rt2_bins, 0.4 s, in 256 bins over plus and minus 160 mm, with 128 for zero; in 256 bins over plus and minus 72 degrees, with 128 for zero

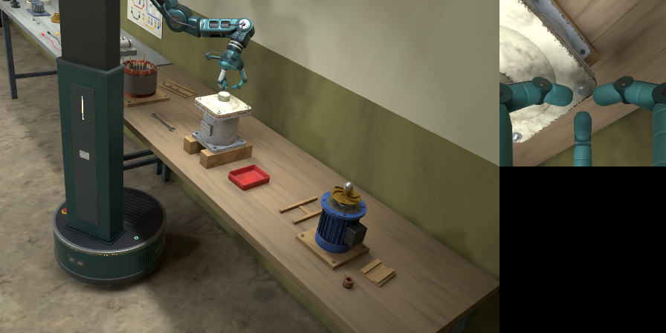R 99 -484 246, 0 0 -100, 98 -19 0, 24, tips 0 -20 136, 18 10 136, -17 10 136. Base. Camera -1611 -1150 986, 82 25 -51, 37 -92 13

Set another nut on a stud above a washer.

0 128 128 135 128 128 139 214 128 128 128 128 128 128 128 128 128 128 128 128
